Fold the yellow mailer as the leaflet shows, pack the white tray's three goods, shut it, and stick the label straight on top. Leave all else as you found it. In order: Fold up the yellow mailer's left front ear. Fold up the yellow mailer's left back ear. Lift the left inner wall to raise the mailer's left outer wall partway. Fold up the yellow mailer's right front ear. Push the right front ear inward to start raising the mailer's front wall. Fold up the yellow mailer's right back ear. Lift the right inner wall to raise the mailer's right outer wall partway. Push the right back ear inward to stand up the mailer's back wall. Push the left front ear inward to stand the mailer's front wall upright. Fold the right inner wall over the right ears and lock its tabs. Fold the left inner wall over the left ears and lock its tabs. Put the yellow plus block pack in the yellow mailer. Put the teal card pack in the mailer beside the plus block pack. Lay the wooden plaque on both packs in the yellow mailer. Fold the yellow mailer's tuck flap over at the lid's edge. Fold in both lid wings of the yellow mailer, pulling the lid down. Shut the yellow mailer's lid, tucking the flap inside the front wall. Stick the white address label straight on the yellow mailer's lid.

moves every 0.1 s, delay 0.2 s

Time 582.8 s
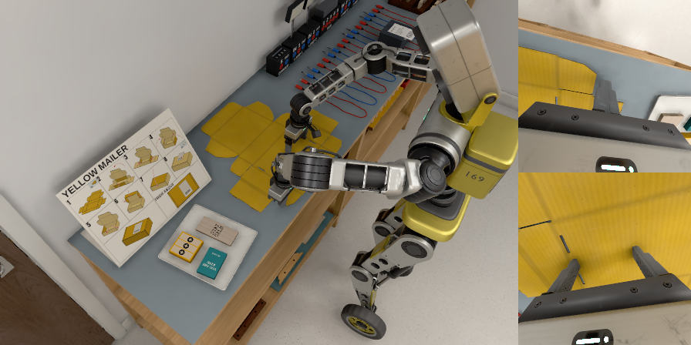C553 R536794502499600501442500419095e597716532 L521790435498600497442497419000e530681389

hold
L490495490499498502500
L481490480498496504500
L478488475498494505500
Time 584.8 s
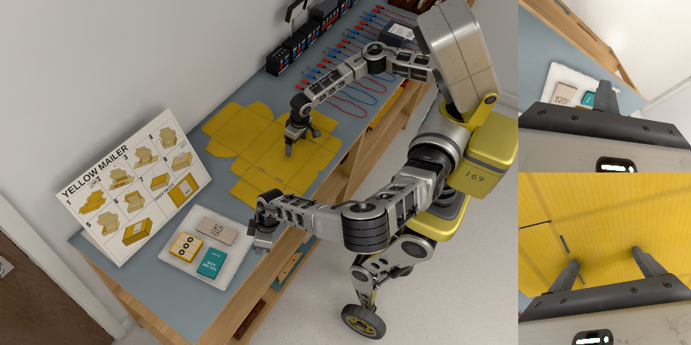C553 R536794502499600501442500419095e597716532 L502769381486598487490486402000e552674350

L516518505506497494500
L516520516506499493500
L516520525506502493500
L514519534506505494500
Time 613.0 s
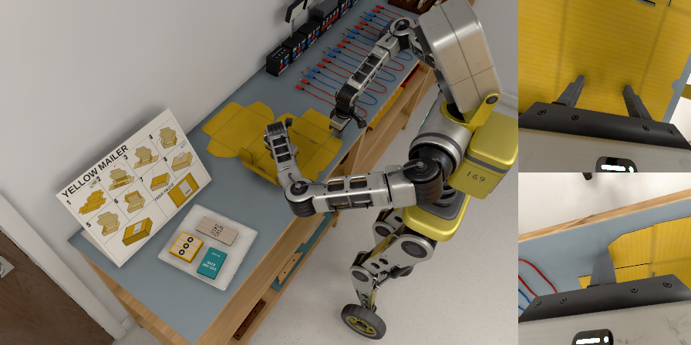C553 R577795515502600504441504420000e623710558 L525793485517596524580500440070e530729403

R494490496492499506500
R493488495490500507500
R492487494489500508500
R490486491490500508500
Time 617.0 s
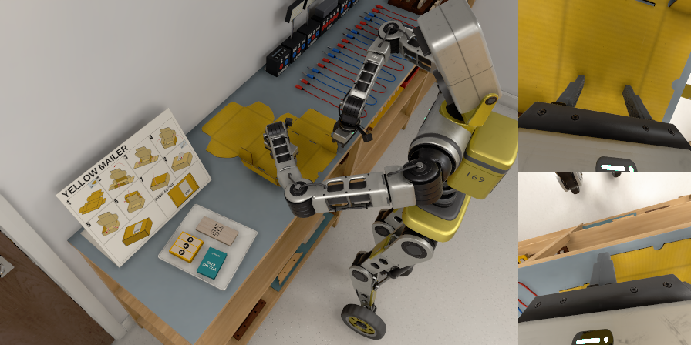C553 R576787491499600499440499420000e611708550 L525793485518596524580500440070e530729403

R492495505
R491493506
R490493507
R489492508
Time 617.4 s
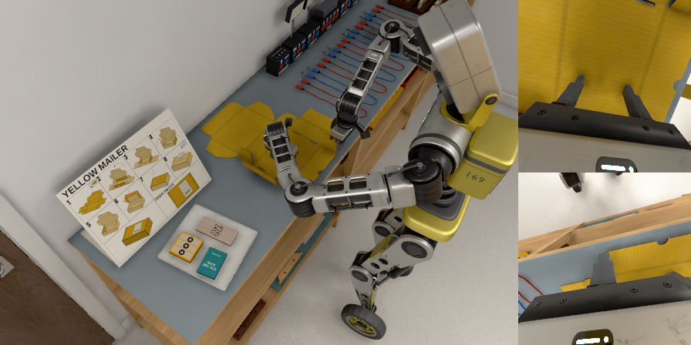C553 R574785493500600499440499420000e612707550 L525793485518596524580500440070e530729403

R487492508
R486493509
R485494510
R483495511
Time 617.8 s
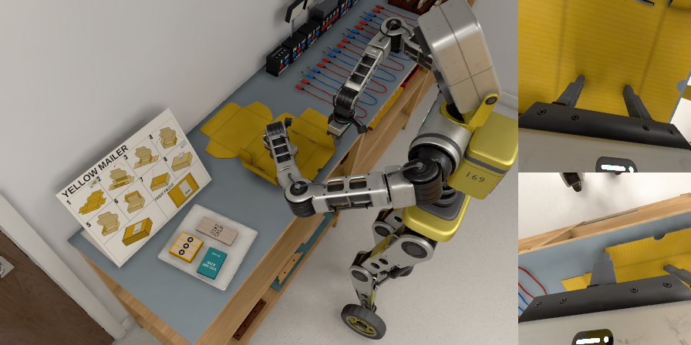C553 R572782495500600499440499420000e612705551 L524793485517596524581500441070e530729403

R482496512501500501500
R481498512
R481501513
R481504513
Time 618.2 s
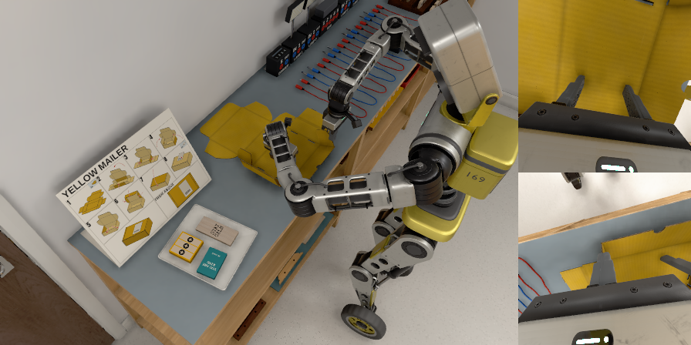C553 R566778498501600499440500420000e612704551 L524793485517596524581500441070e530729403

R481507512e496501497
R482509511e496501496
R485511511
R487512510
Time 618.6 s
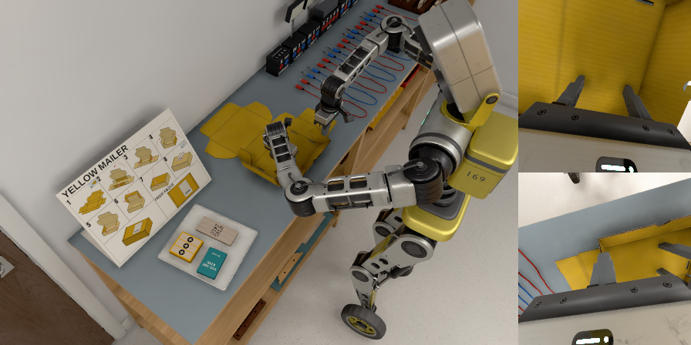C553 R560776502500600500440500420000e611703550 L524793485517596524581500441070e530729403

R489513509
R491513507
R493510506
R499500502
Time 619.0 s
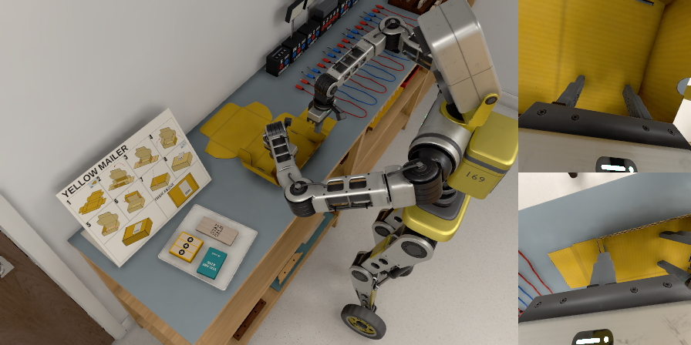C553 R554777506499600500440500420000e609703549 L524793485517595524581500441070e530729403

R503489500500500499500
R499482511502500502500
R494482524505500505500
R489492537507500508500
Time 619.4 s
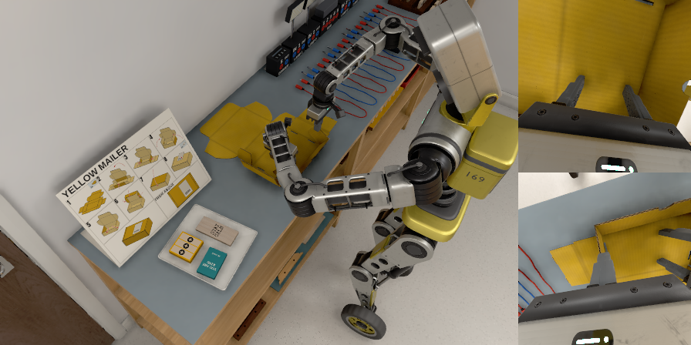C553 R554774507499600501440500420000e610703549 L524793485517595524581500441070e530729403

R484505544508500509500e512496509
R482512546508500508500
R481513545508500507500
R482517541506500506500
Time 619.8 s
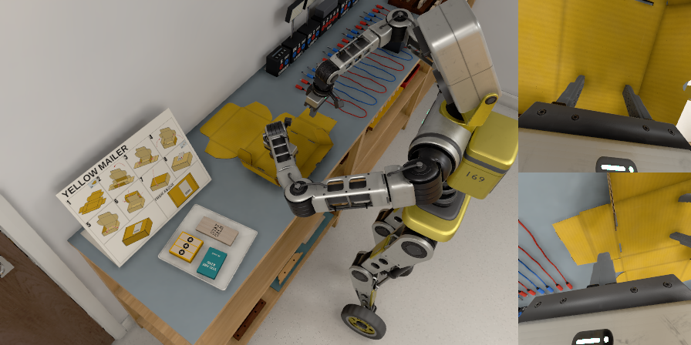C553 R550771521489599510440501420000e615699553 L524793485517596524581500441070e530729403

R482522536504500505500
R483526530503500503500
R484528525
R487525520
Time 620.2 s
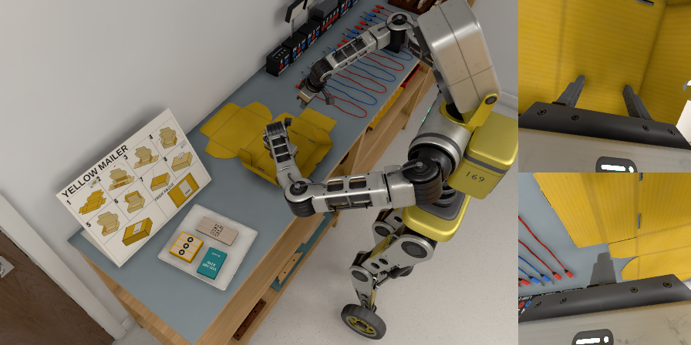C553 R542779540479596519440503420000e617703555 L524793485517596524581500441070e530729403

R491519515e496508496
R494510507
R497504502
hold
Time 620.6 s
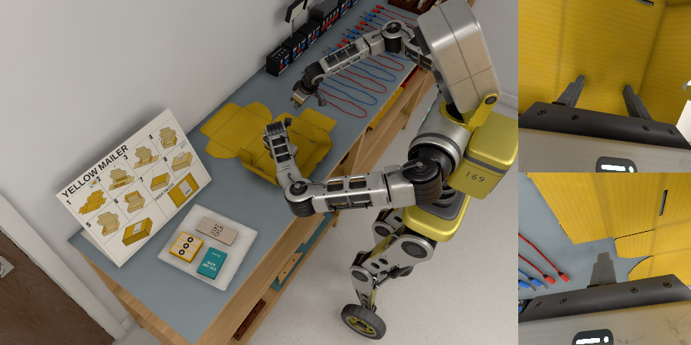C553 R538788548479596520440503420000e615709553 L524793485517596524581500441070e530729403

hold
hold
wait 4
R494509501500499500500
R490515502500498500500
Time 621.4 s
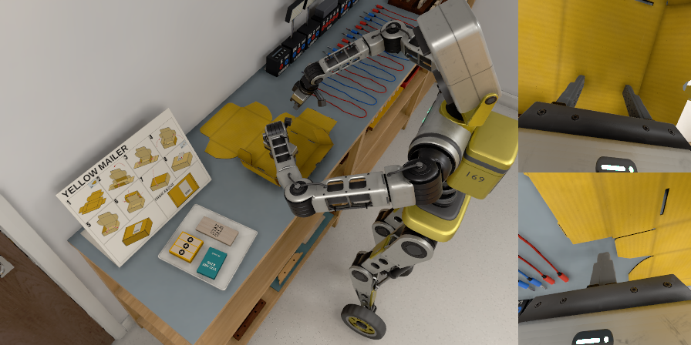C553 R538788548478595520440503420000e614709552 L524793485517595524581500441070e530729403

R491516500
R494513498
R496510497
R495505496
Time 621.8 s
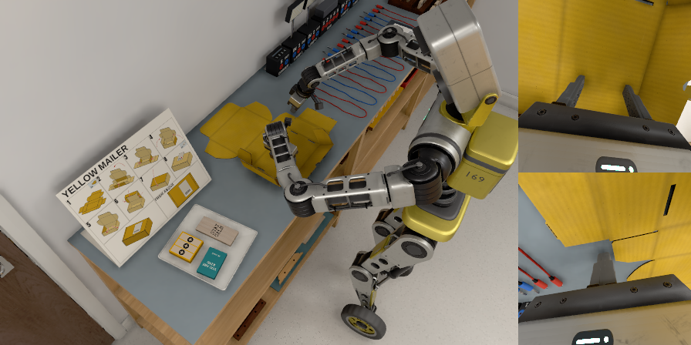C553 R535792548478595520441503419000e612712550 L524793485517595524581500441070e530729403

R494504494499499499500
R494503493
R495500495
R496495496499500501500
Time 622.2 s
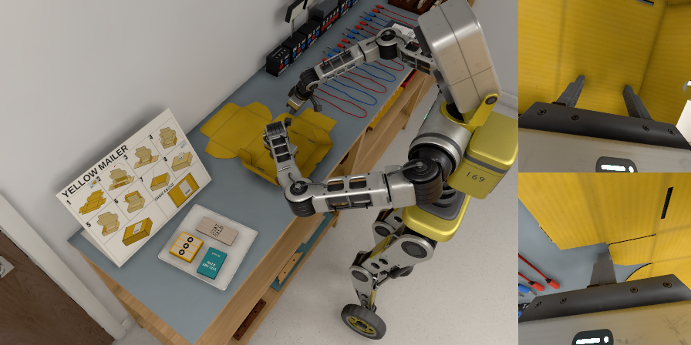C553 R534794547478596520441504419000e611714549 L524793485517596524581500441070e530729403

R495491496496499503500
R495491495493498505500
R494490494490498507500
R493488493488498508500
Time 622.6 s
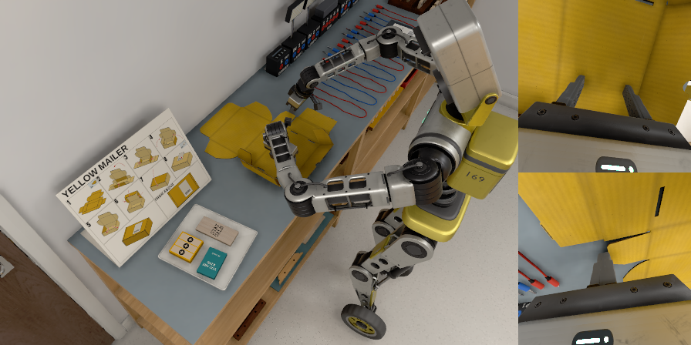C553 R534792546478596519441502419000e611713549 L524793485517596524581500441070e530729403

R491486490490498507500e508496507
R488486487493498505500
R485488482
R483492479
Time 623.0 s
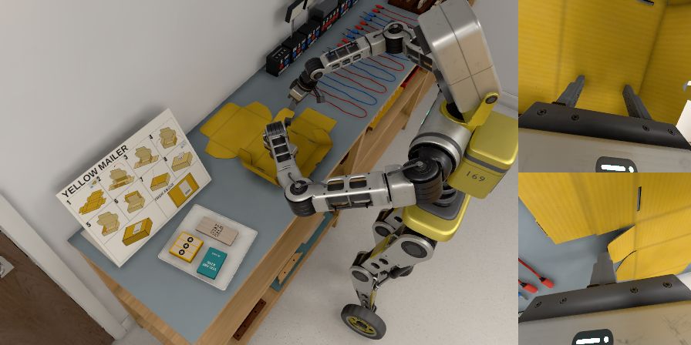C553 R532785544468594505444485418000e617712554 L524793485517596524581500441070e530729403

R482498476498499501500
R483498480
R484501480498500501500
R484504480496500502500
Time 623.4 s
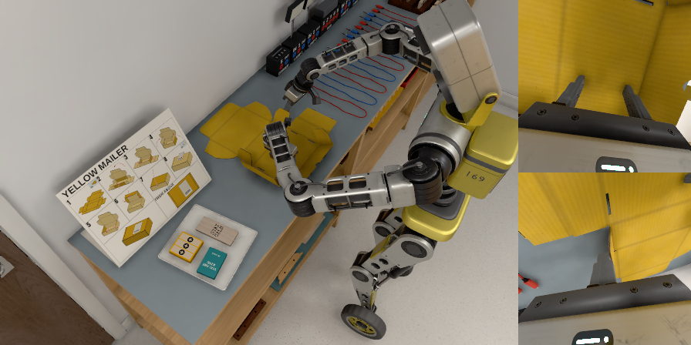C553 R526781535465594501446481418000e613710551 L524793485517595524581500441070e530729403

R485509482495499503500
R485512483494499504500e493508492
R487514485494499504500
R488515487495499503500
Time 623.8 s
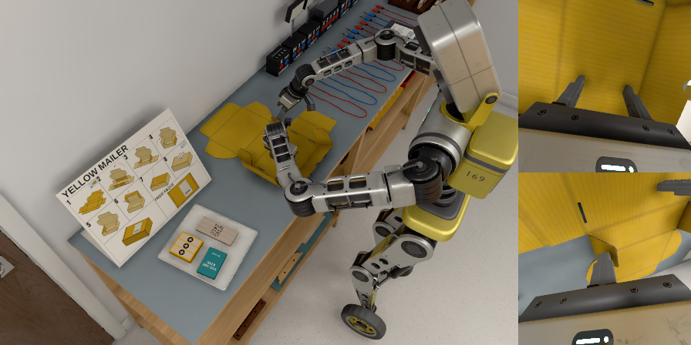C553 R521782527462593497447476419000e608713547 L524793485517595524581500441070e530729403

R490515489497499502500
R492514492498499502500
R495513496
R497512498499500500500
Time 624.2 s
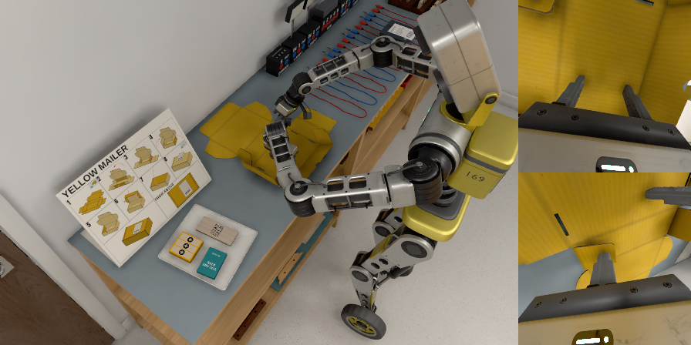C553 R516789521458590490449467420000e606718543 L524793485517596524581500441070e530729403

hold
R499503501
R502493503500500499500
R505481507501501498500
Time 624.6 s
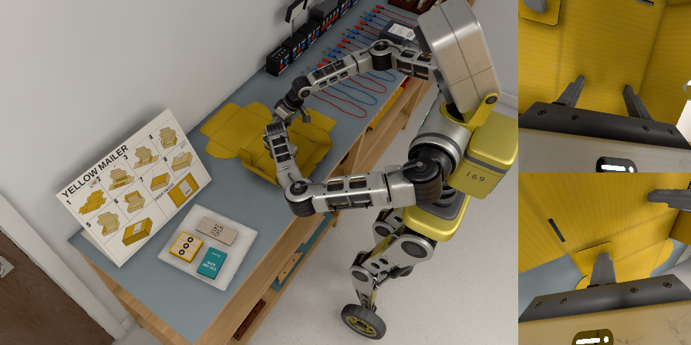C553 R515791520457590489450466420000e605720542 L524793485517596524581500441070e530729403

R509468511502501497500
R515463513501500495536e511474516
R528472513500499492500e517475519
R540487514498499489540
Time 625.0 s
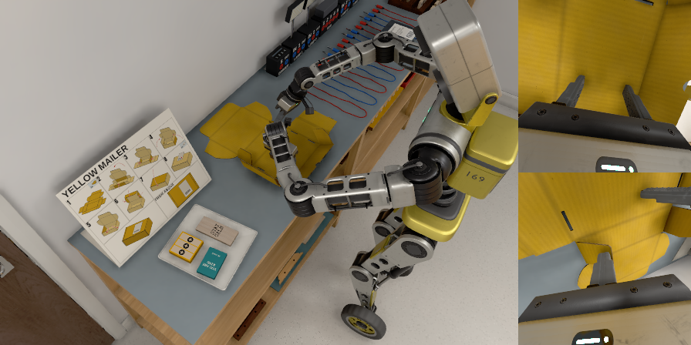C553 R519781523460591491448469420000e607715545 L524793485517595524581500441070e530729403

R547500515498499488540
R548508516499499487500
R547514519500499487500
R545518521501499487500
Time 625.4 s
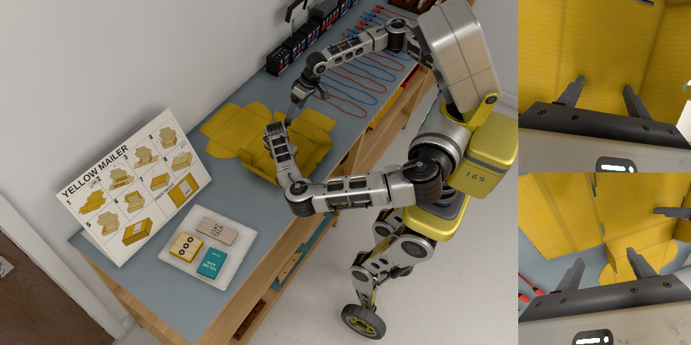C553 R537775529474596489445476420076e617708554 L524793485517596524581500441070e530729403

R541522521502500488500e517501509
R534524518503500490500e512502506
R520525511502500494500e507505503
R507524505
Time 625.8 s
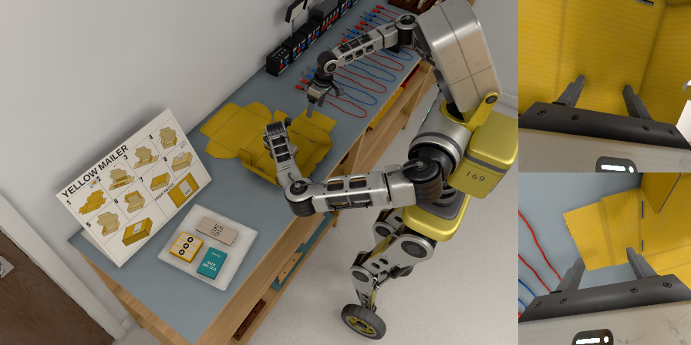C553 R556783537491599492442488419076e627708560 L524793485517596524581500441070e530729403

R499515502500500499500
hold
hold
hold
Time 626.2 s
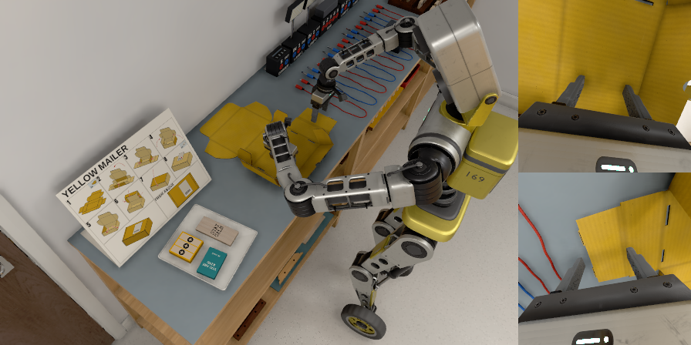C553 R560790539495600493442491419076e628710560 L524793485517596524581500441070e530729403

R498505500502500498500
R498509500503500497500
R497512499
R497512499
R496509497
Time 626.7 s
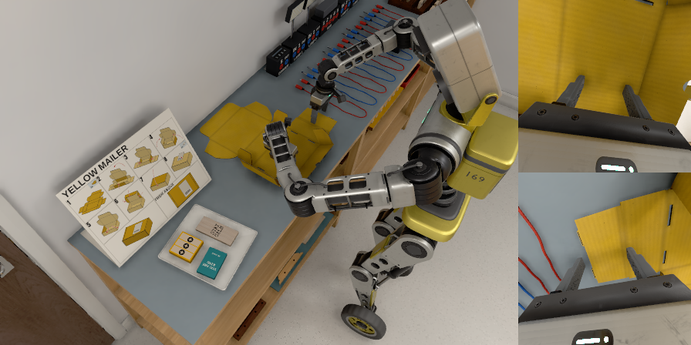C553 R560792538497600495442494419076e626711559 L524793485517595524581500441070e530729403

R495505496
R494504494
R493502493
R494495494495500504500
